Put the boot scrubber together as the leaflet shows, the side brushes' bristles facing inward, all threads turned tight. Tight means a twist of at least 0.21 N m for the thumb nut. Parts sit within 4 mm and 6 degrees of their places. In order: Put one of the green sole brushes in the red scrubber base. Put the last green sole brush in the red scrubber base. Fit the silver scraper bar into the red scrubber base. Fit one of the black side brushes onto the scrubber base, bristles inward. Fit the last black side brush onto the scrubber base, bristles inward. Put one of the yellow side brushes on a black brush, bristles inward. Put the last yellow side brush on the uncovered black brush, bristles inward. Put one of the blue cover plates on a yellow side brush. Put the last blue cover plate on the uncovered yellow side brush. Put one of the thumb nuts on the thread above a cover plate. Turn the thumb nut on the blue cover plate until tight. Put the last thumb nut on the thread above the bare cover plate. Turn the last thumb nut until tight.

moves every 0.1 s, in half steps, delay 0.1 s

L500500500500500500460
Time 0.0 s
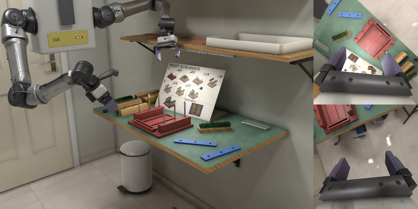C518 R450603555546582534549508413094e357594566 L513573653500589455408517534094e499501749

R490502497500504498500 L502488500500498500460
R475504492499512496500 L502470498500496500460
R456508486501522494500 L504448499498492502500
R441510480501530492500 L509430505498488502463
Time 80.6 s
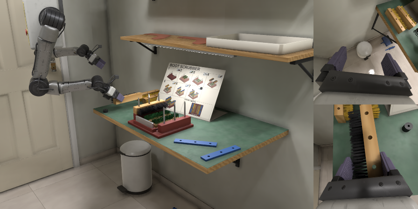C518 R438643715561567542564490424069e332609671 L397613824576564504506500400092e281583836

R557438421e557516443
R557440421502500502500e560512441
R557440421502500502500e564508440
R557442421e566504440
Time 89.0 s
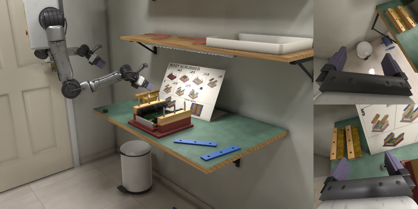C518 R481628718558561554565505424091e376614671 L397613824576564505506500400092e281584836

R496552587e498496553
R497548579
R498536559
R497524539
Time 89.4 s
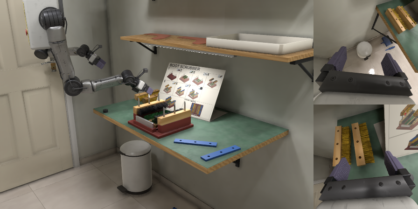C518 R480639735558561554565506424091e376614682 L397613824576564505506500400092e281584836

R499512518
hold
hold
hold
hold
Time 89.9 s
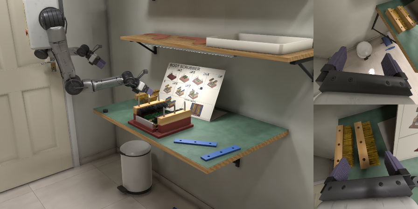C518 R480641739558561554565506424091e376613686 L397613824576564504506500400092e281584836

hold
R500500498
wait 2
R500502500
R507514505500498500500
R512530510502496502500
R518542516504494501500
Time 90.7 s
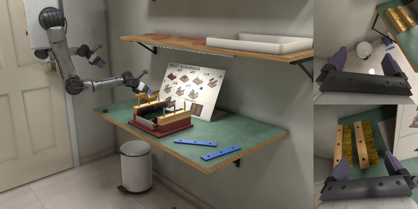C518 R480642739558561554565506424091e377613686 L397613824576564504506500400092e281584836

R520548515504494501500
R520544513503494504500
R518538514503496504500
R514530512502496502500
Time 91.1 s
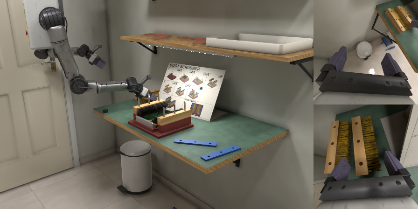C518 R484652742554560558568509427091e384612685 L397613824576564504506500400092e281584836

R509524509e525494490
R505512503e515496492
Re504500497
hold
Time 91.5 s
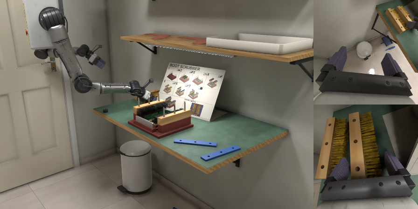C518 R487657744553560560569510429091e389610684 L397613824576564504506500400092e281583836

R498500500500498500466
hold
R502500498500500500500
hold
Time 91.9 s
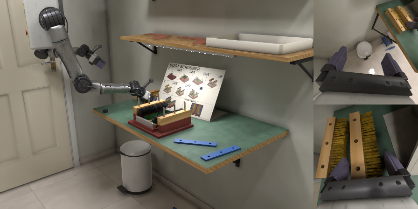C518 R486657744552560561570510429091e389611684 L397613824576564504506500400092e281584836

R500500500
hold
hold
hold
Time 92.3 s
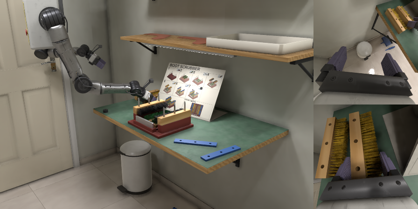C518 R486657744553560560570510429069e389611684 L397613824576564504506500400092e281584836

R500498500
R500484500
R500466500
R502450500
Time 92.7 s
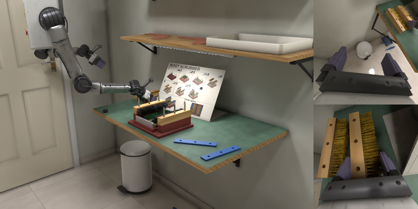C518 R486655744552560560570510429069e389611684 L397613824576564504506500400092e281584836

R500444500
R500450502
R500464502
R502480500
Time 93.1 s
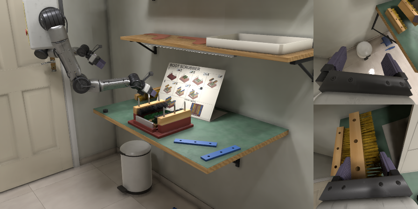C518 R486644744552560560570510429069e387611685 L397613824576564504506500400092e281584836

hold
hold
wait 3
R500498502502500500500
hold
